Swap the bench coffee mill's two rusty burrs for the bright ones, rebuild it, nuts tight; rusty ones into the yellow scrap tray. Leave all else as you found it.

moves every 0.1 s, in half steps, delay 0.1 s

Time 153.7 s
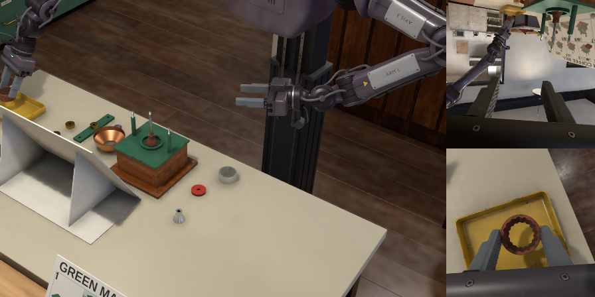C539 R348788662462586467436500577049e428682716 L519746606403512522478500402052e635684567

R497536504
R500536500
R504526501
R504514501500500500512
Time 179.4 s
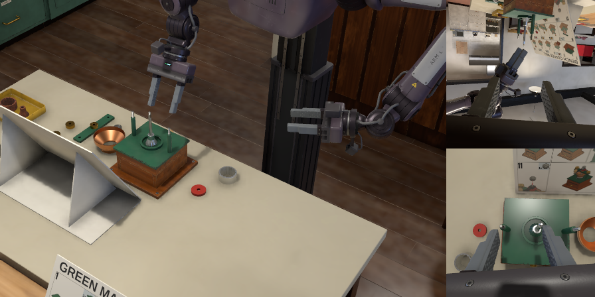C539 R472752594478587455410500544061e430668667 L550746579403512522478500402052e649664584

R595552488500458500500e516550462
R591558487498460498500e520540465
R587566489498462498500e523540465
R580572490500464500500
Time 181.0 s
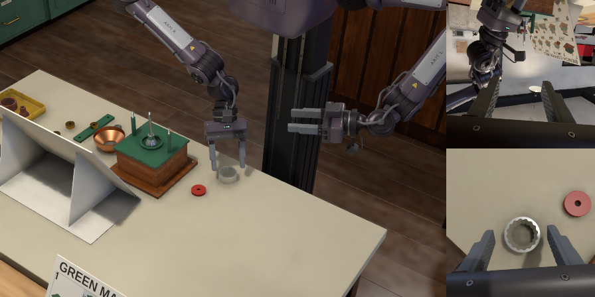C539 R513795587509587451402500483066e445695648 L550746579403512522478500402052e649664584

R498514502
hold
hold
hold
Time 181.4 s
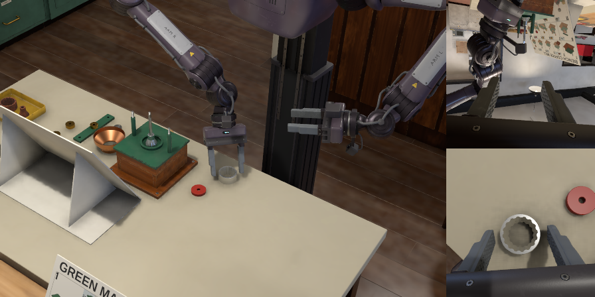C539 R513799587509587451402500482066e446697648 L550746579403512522478500402052e649664584

R500500502500500500474
hold
hold
R499498504
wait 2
R500498502
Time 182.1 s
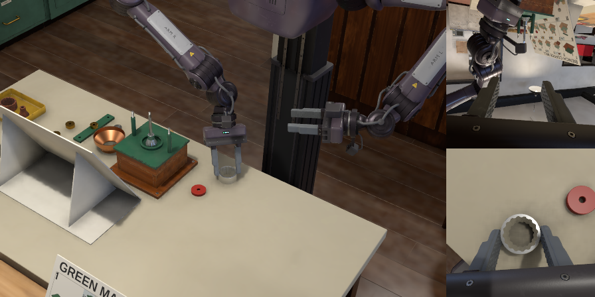C539 R513799587509587451402500482049e446697648 L550746579403512522478500402052e649664584

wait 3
R498466502
R491432503500504500500
R475410506500512500500e474452512
R460398510500518500500
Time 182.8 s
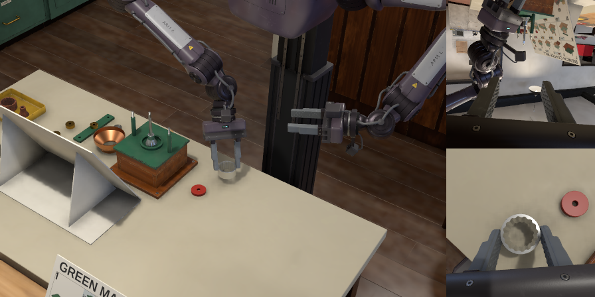C539 R512792587509587451401501483049e444694649 L550746579403512522478500402052e649664584

R444398512500524500500
R431404514500530500500
R421412516500534502500
R415418515500538502500
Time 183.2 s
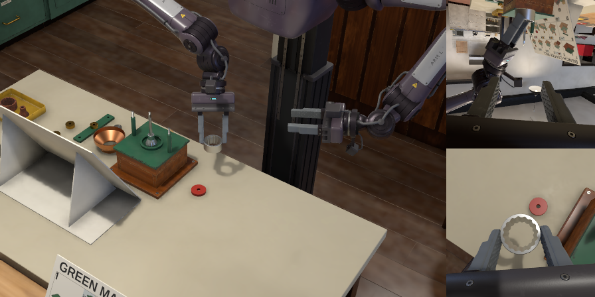C539 R501771589501587450400501501049e436683656 L550746579403512522478500402052e649664584

R410426517500540500500
R406432518500542500500e480450535
R402438520500544500500
R400446519502544502500e489454535
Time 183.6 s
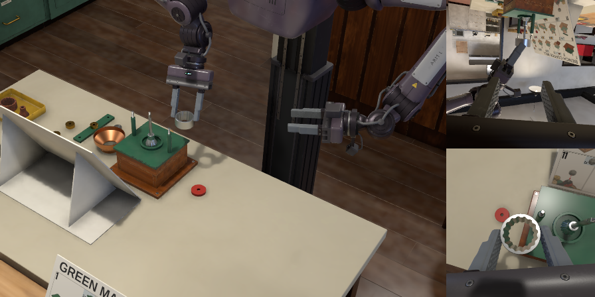C539 R481755593486587452405501530049e431673664 L550746579403512522478500402052e649664584

R414472517502538502500e494458523
R433502514500530500500e498476514
R464536509500518500500e497514504
R489562504e499536492
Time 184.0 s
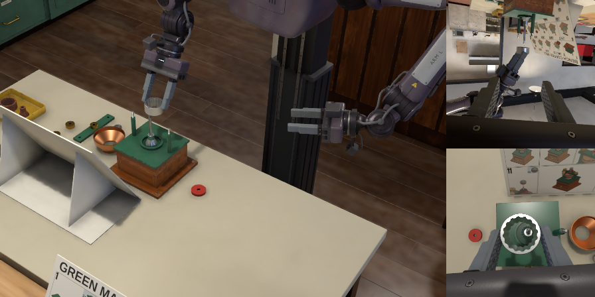C539 R463749596473587459416500555049e429665671 L550746579403512522478500402052e649664583

R499578504e499552494
R501578504e500556498
R499566504
R499552504
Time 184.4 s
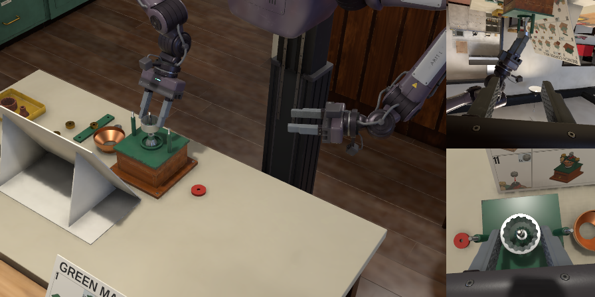C539 R462765596472587460418500557049e429675669 L550746579403512522478500402052e649664584

R501534504
R501520504
hold
hold
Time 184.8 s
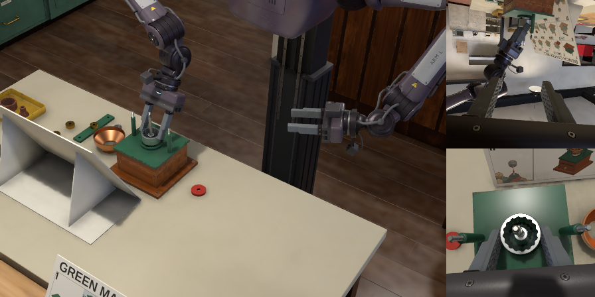C539 R462773596472587460418500557049e429680669 L550746579403512522478500402052e649664584

hold
R502498502
hold
R501502504498500502500
R499504504
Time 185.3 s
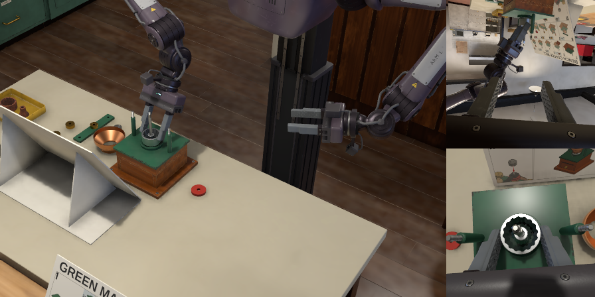C539 R462774596472587460418500557049e429680669 L550746579403512522478500402052e649664584

R499506504
R500504502
R502504502
R500504502
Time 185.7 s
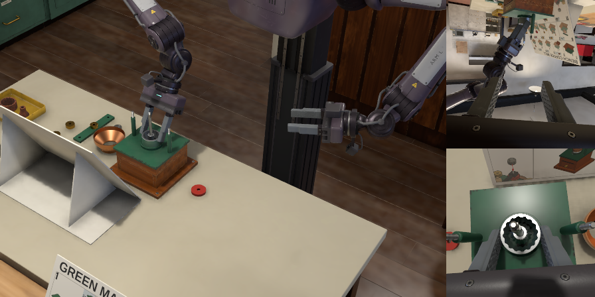C539 R462775596471587459418500557049e429681669 L550746579403512522478500402052e649664584

R500504502
hold
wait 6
R499498504500500500517
hold
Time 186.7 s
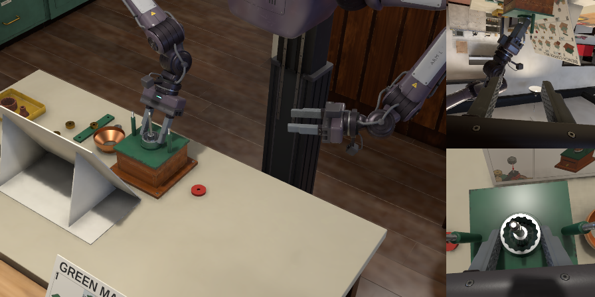C539 R462776596471586459418500557049e430682669 L550746579403512522478500402052e649664584

hold
hold
hold
R502500502
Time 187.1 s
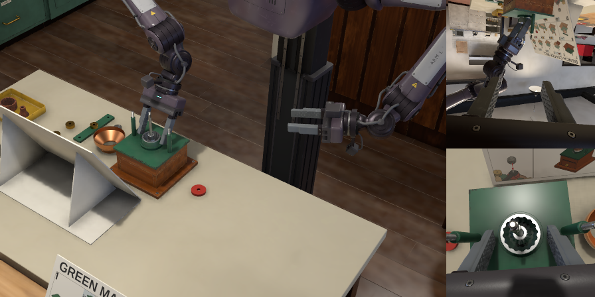C539 R462776596471586459418500557066e429681669 L550746579403512522478500402052e649664584

hold
hold
R500494502
R500472502
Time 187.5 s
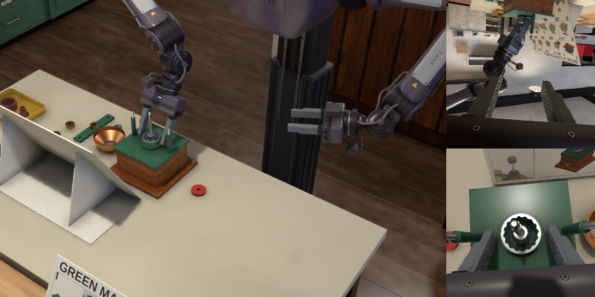C539 R462776596471586459418500557066e430682669 L550746579403512522478500402052e649664584

R499446504
R499428504
R500420502
R500416502
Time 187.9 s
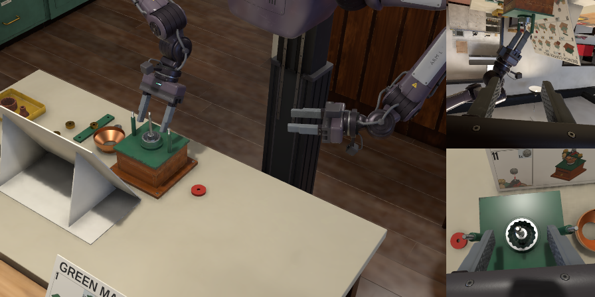C539 R462764596471586459418500557066e429677670 L550746579403512522478500402052e649664584

R497422504502504498540e502450498
R484444514507524495540e510432485
R466472527512548490540e520424473
R448502539517572482540e524426473
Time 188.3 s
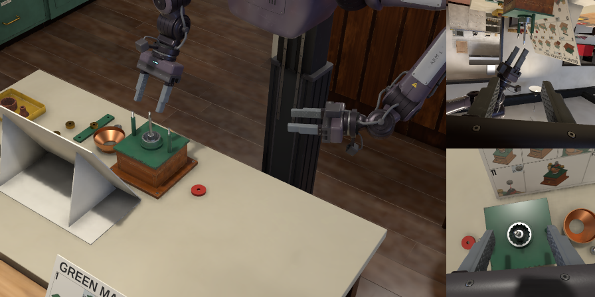C539 R459750598469589465426501567067e429665670 L550746579403512522478500402052e649664584

R436526547516588474536e514462488
R430544548513594470500e492512513
R429558552509596469500e479540529
R433574553503594468500
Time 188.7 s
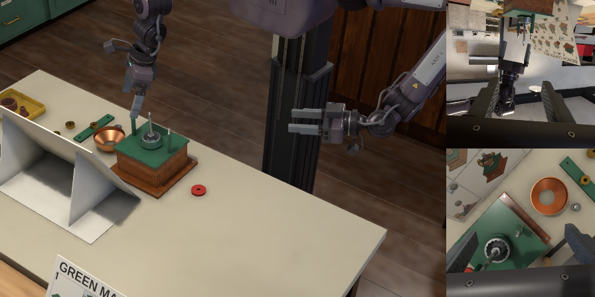C539 R446757607475597495483501599110e431658669 L550746579403512522478500402052e649664584

R438586549497590469500
R445596542494578475500
R456600534492562483500
R472590522493538491500
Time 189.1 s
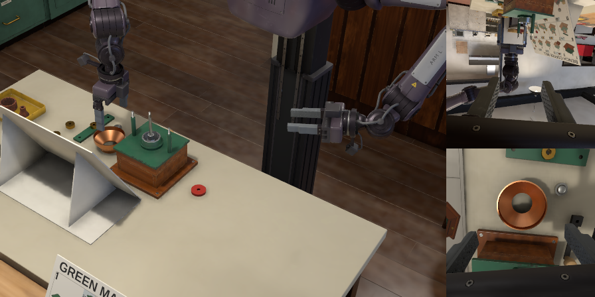C539 R432777617497600502546499589110e426671679 L549746579403512522478500402052e649664584

R486572512495518495500
R497538504
R502510502
R502498500
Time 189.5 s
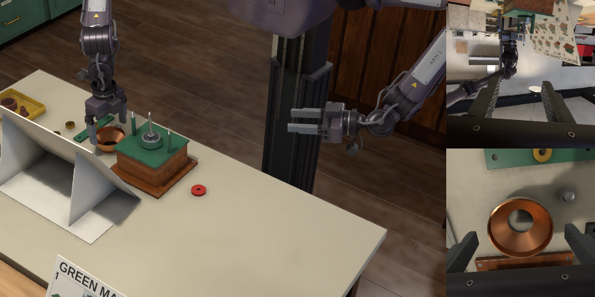C539 R430790619500600500557500582110e426680682 L550746579403512522478500402052e649664584

hold
R500500502
R500514502
R502528502
R502526502
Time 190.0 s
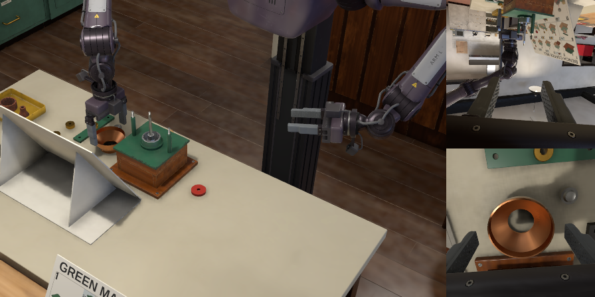C539 R430791619500600500557500582110e426681681 L550746579403512522478500402052e649664584

R499518504
hold
hold
R500498502500502500470
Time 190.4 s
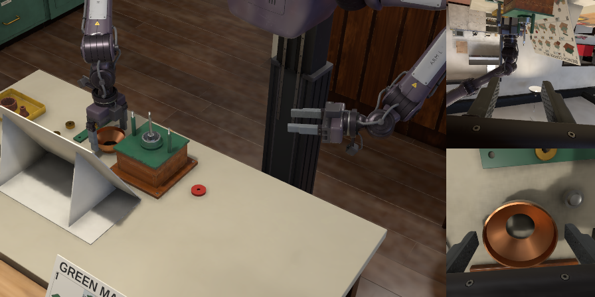C539 R430795619500600500557500582110e427683680 L550746579403512522478500402052e649664584

hold
hold
R502500502
hold
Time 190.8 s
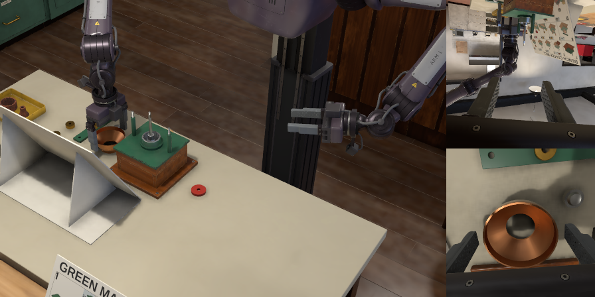C539 R430795619500600500558500582110e427683680 L550746579403512522478500402052e649664584

hold
hold
hold
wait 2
R500468502
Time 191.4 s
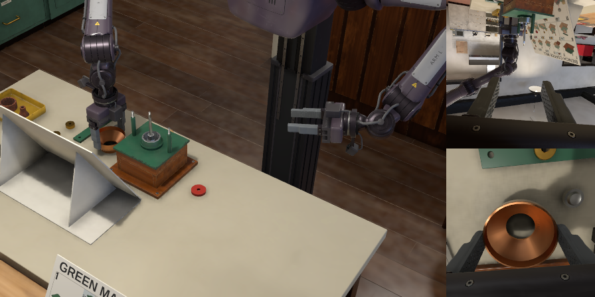C539 R430795619500600500558500582089e427683680 L550746579403512522478500402052e649664584

R502436500
R505408497
R511394496
R518388491e499446506
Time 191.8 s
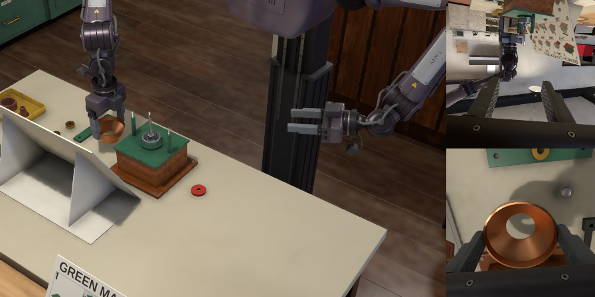C539 R430783618500600500558500582089e425678683 L549746579403512522478500402052e649664584

R524390485e503438492
R534394477e509426481
R545400470e517422466
R556410464e522426459
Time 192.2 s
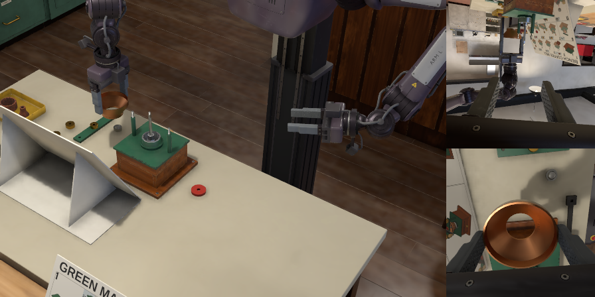C539 R435760615500600500558500582089e426665683 L549746579403512522478500402052e649664584

R565422457e530430448
R576440449e536442437
R581462445e537464431
R572496450e528496433
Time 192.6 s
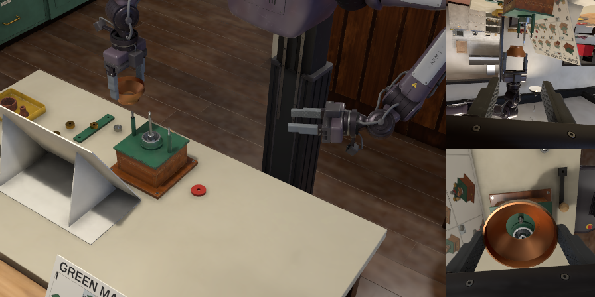C539 R449743605500600500558500582089e432649673 L550746579403512522478500402052e649664584

R556528462
R531562482
R509584497
R497586504
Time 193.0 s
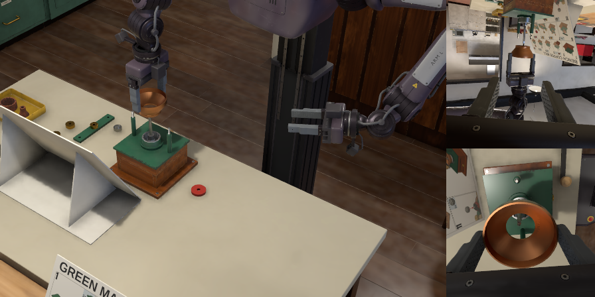C539 R462748596500600501558499582089e437652661 L550746579403512522478500402052e649664584

R499572504
R502550502
R502528502
R500510502
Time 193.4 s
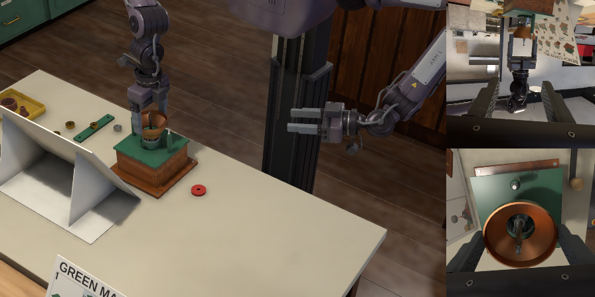C539 R462764596500600500558500582089e436661657 L549746579403512522478500402052e649664584

hold
hold
hold
R499498504
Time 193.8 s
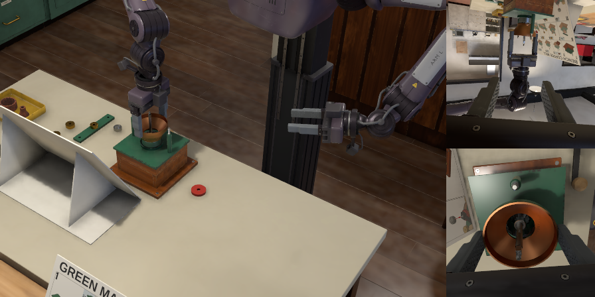C539 R462766596500600500558500582089e436662657 L550746579403512522478500402052e649664584

hold
R499500504
R499504504
R499508504
R500508502
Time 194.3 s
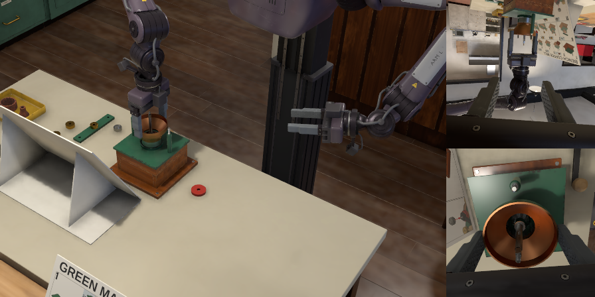C539 R462767596500600500558500582089e436662657 L550746579403512522478500402052e649664584

R502506502
R501504504
hold
hold
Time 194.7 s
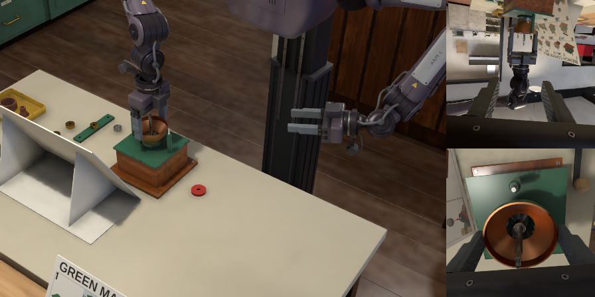C539 R462768596500600500558500582089e436663656 L550746579403512522478500402052e649664584

hold
hold
R500500502500500500521
hold
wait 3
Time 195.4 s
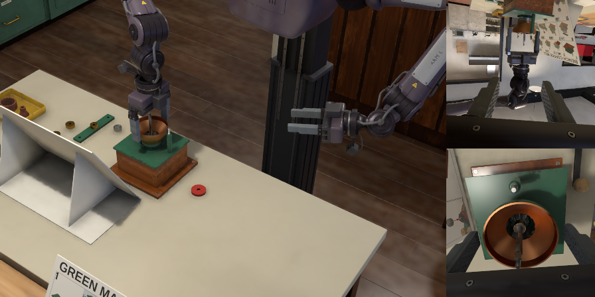C539 R462768596500600500558500582110e436664656 L550746579403512522478500402052e649664584

hold
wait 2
R497468506500496500500
R490438513500490500460
R464436535500466502460
